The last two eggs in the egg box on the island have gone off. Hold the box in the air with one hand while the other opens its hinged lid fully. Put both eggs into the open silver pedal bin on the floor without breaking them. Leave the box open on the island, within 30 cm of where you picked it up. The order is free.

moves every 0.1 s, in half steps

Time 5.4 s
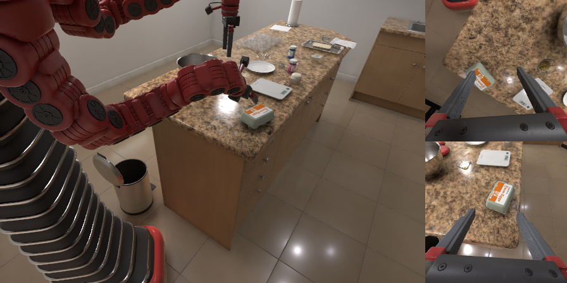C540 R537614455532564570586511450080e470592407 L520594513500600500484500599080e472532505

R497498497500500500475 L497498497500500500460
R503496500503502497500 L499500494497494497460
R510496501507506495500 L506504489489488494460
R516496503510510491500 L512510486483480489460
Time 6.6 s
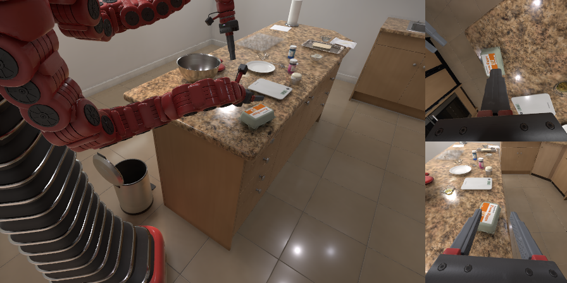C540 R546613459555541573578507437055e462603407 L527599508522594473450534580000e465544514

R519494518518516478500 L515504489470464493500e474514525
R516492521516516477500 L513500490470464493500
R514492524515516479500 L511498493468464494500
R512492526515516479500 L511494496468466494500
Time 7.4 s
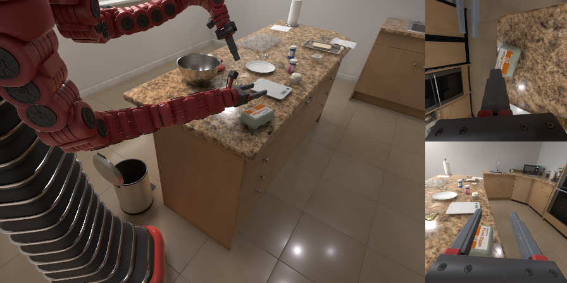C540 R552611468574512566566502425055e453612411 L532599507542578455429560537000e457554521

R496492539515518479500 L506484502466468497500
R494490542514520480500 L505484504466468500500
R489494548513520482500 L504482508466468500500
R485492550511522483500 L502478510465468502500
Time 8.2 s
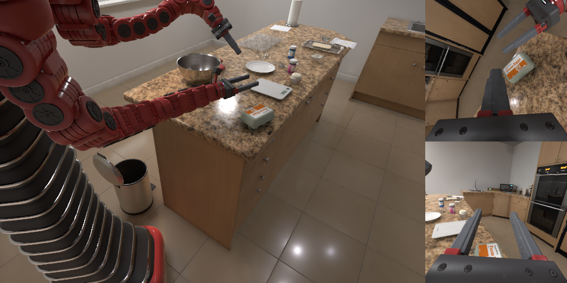C540 R547610486589491544544503410055e449615421 L534593511562558447424562480000e449564525

R466484534499526510500e512440536 L496466520465470505500
R467488524498526514500e514440533 L495464522465470505500
R469496518497524519500e517442535 L495462522462472505500
R474498509495524522500e518440538 L492462525462472505500
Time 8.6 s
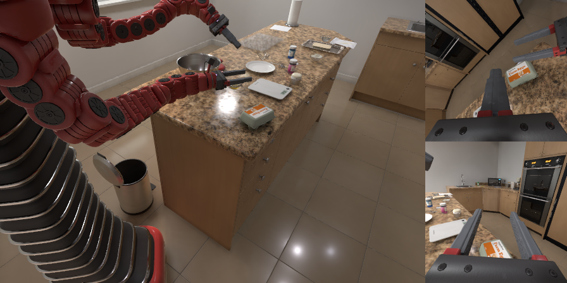C540 R543608491595497532532505405055e450605427 L533588515569550447428554458000e445566526

R474500507494522523500e512440536 L490460525462472505500
R475498505494520523500e508444540 L487458528462472505500
R476498501494520523500e504448542 L486456530461474506500
R478498498494520523500e500454544 L483456533461474506500
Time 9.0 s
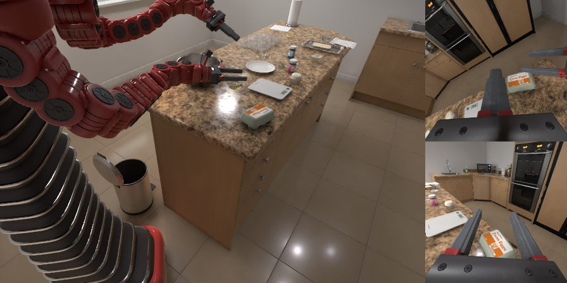C540 R538608492598512519518505402055e451597433 L532581520576539448435538434000e440566528

R480496496494520523500e498456546 L483456533459476505500
R478498498495518522500e497460541 L480456533459476505500
R478494495493518520500e500456541 L479456532459478502500e477516512
R481498495495516519500 L476458529460480501500e484530507
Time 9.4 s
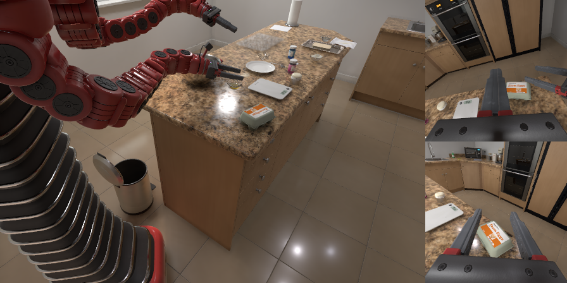C540 R536608492597524508507503400055e450590439 L529574527582530451445519419000e435567530

R482496493496514517500 L477466525462484499500e488538505
R487496494496512515500 L480472517466488497500
R488496493497510513500 L484480513471492497500
R491494495498508509500 L487484510480494496500
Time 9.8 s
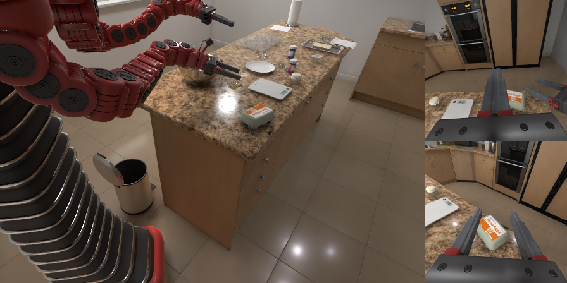C540 R534608491595533501501501400055e451584444 L526570530586520452451503413000e433572531

hold
hold
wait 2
L498498496500500500500
hold
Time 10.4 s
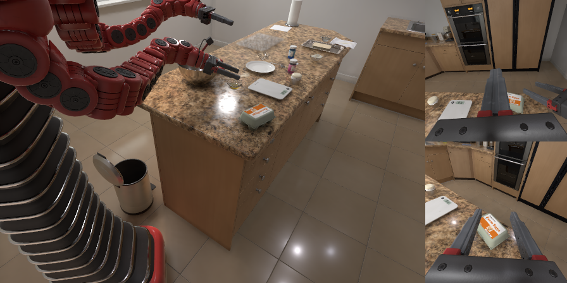C540 R533608492594534499499500400055e451582445 L525569531586517452452500412000e432573531

R497496495 L495496493
R496494492
hold
L497496495
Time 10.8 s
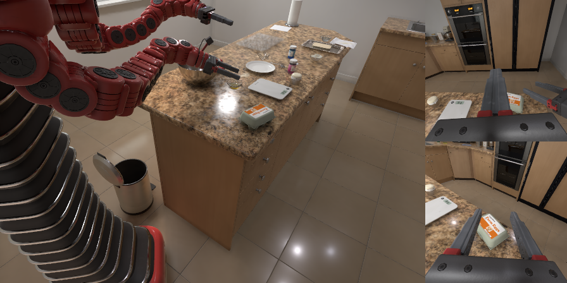C540 R533608491594534499499501400055e451582444 L525569531586517453452500412000e432573530

R497496497
hold
hold
hold
R498502496 L497500495
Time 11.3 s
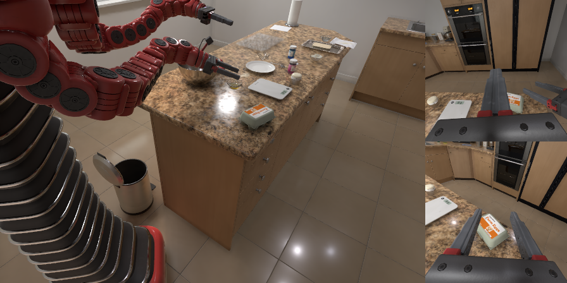C540 R533608491594534500499500400055e451582444 L525569530586517452452500412000e432574530

R498510496e505508504 L498508496e500510503
R498522496e505522504 L498522496e500522503
R498534496e503534503 L497536497e499536504
R498546496e502546504 L497546497e500548503
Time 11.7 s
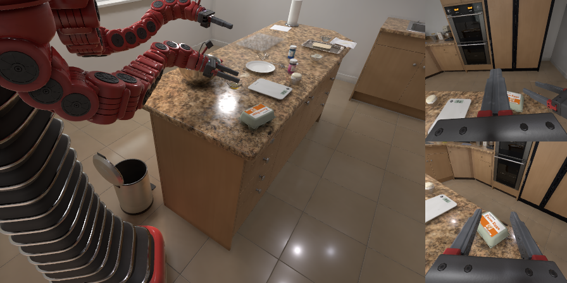C540 R533612491594534499499500400055e451585444 L525573530586517452452500412000e432577530

R497554497e502552504 L497554497e502554501
R497554497e502554504 L498554496e502554501
R497554497e502554504 L498554496e502554501
R498548496e502550504 L498548496e500550503
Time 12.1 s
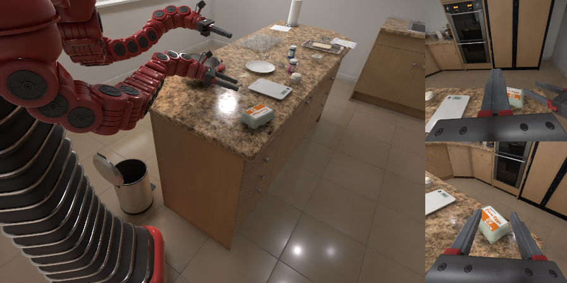C540 R533622491594534499499500400055e451594444 L525583530586517453452500412000e432586530

R498546496e502548504 L498544496e500548503
R498542496e503546503 L498542496e500546503
R498546496e502550504 L497546497e500548503
R498544496e502546504 L497544497e500546503
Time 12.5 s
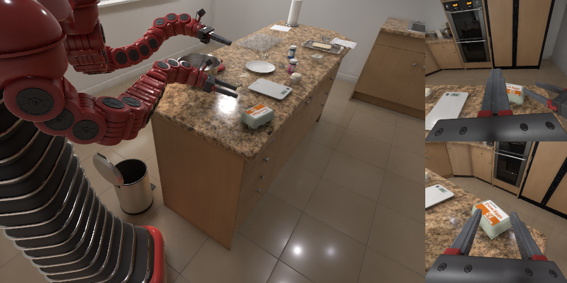C540 R533630491594534499499500400055e451602444 L525591530586517453452500412000e432594530

R498540499e502542504 L497540497e500542503
R498540499e503542505 L498540496e500542503
R498542496e503544503 L498542496e500544503
R498542496e503544503 L498542496e499544504
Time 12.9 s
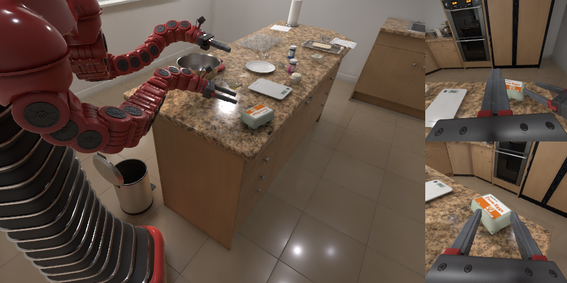C540 R533637491594534499499500400055e451610445 L525598530586517452452500412000e432601530

R498544496e503546503 L497544497e500548503
R498546496e502548504 L497544497e500548503
R497542497e502544504 L497542497e500544503
R497540497e502542504 L498540496e500542503
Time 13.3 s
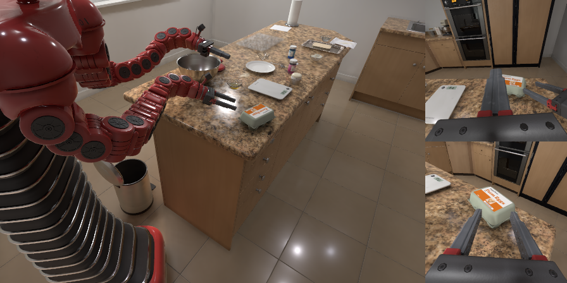C540 R533645491594534499499500400055e451618444 L525606530586517453452500412000e432609530

R497538497e502542504 L498540496e500542503
R498540496e503542503 L498538496e499542504
R500542497e503546503 L497542497e499546504
R500546497e503550503 L497546497e500550503
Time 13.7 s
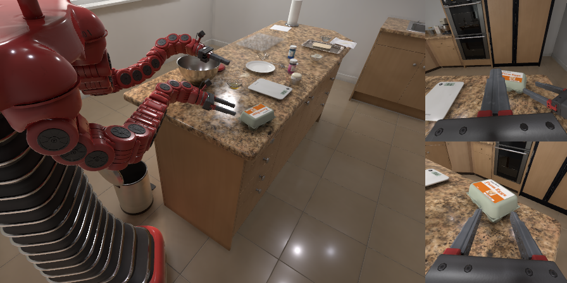C540 R533652491594534499499500400055e451625444 L525613530586517453452500412000e432616530

R500548497e502550504 L497548497e500552503
R497546497e502548504 L498546496e500548503
R497542497e502544504 L498542496e499544504
R497534497e503540503 L498534496e501538506
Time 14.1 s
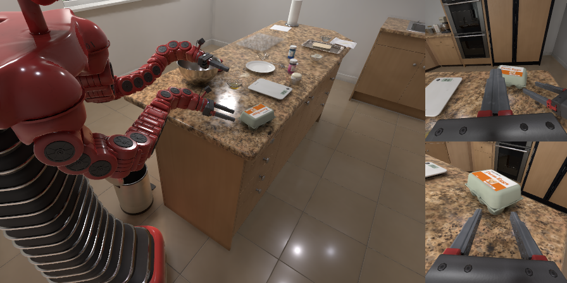C540 R533660491594534499499500400055e451633444 L525621530586517452452500412000e432625530

R498524496e503530503 L497522497e499528507
Re503518503 Le499516507
R498502496500500500500 L498502496
hold
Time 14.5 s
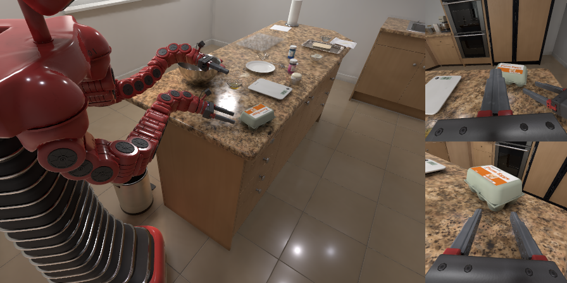C540 R533663491594534499499500400055e451637444 L525624530586517452452500412000e432628530

hold
R498498499
L498498499
hold
R511504499
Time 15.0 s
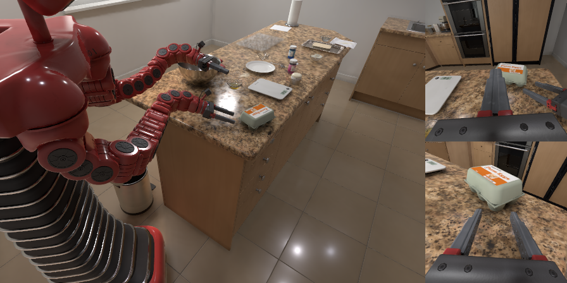C540 R533663491594534499499500400055e451637444 L525624530586517452452500412000e432628530

R531514500500502500500
R547520497
R551520498500502500500
R545518499
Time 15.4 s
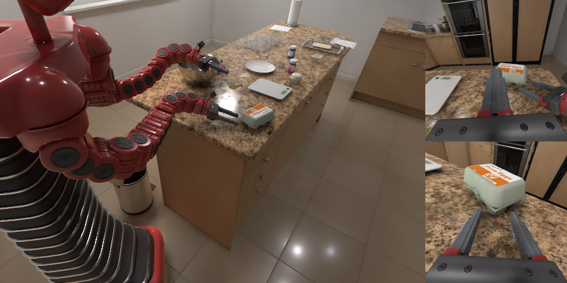C540 R539665491594534498498500400055e455637447 L525624530586517453452500412000e432628530

R539516496
R535512495
R532508496
R531504497
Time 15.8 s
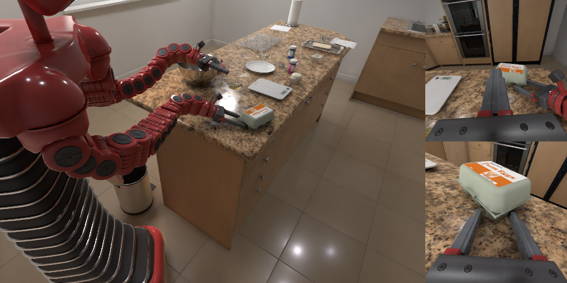C540 R546668491594534498498500400055e460637448 L525624530586517453452500412000e432628530

R532502496
R524502496
hold
hold
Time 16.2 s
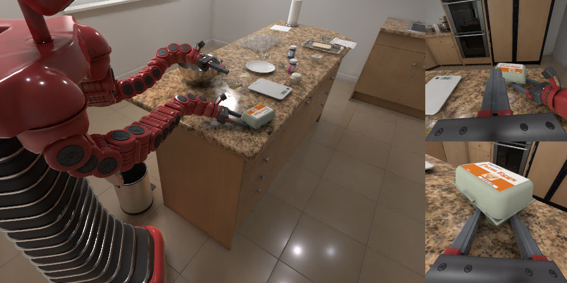C540 R550669491594534498498500400055e462635449 L525624530586517453452500412000e432628530

R501500496500500500493
hold
hold
hold
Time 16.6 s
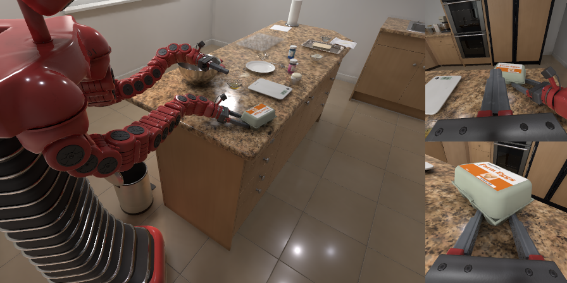C540 R550669491594534498498500400050e462635449 L525624530586517452452500412000e432628530

R500500497499500502493
hold
R498500496500500500493
R498500496500500500504
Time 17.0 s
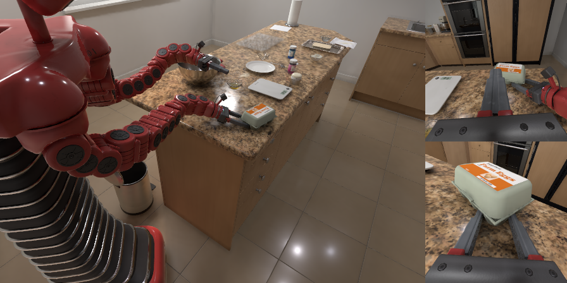C540 R551669491594534498498500400048e463635450 L525624530586517452452500412000e432628530

hold
hold
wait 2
R498486496
R498468496
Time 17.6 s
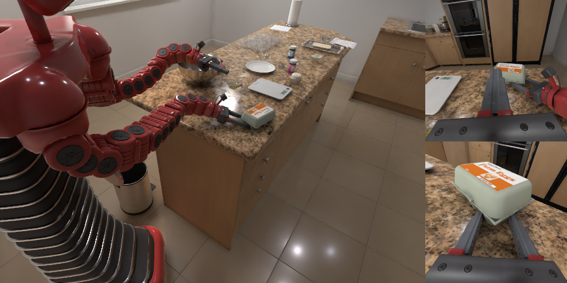C540 R551668491594534498498500400048e463635449 L525624530586517452452500412000e432628530

R498444496e508460494
R497428497500498497500 L498496493
R493420502502490491500 L503498487500502500500
R491416505503484484500 L509500476500504500500
